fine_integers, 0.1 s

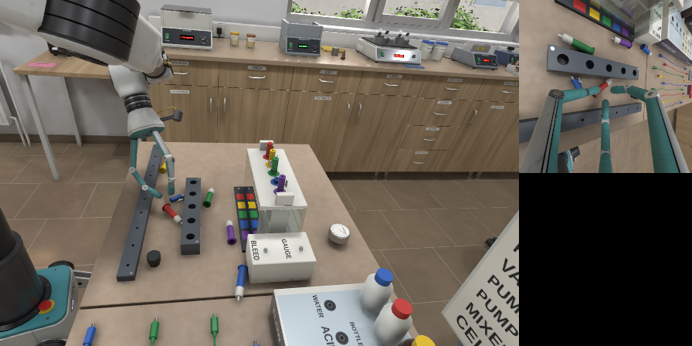R 467 -167 60, 16 -61 -78, -62 -67 40, 23, tips 0 -18 200, 15 9 199, -15 9 200. Base. Camera 409 -776 526, 37 75 -55, 92 -38 10
46729,-16714,6019,24044,-7746,4771,2325,0,-1833,19979,1545,919,19941,-1539,887,19951,0,0,0

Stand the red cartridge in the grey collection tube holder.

47153,-18322,3780,24122,-8001,4603,2382,0,-1855,19985,1571,946,19951,-1565,914,19961,-1,11,0
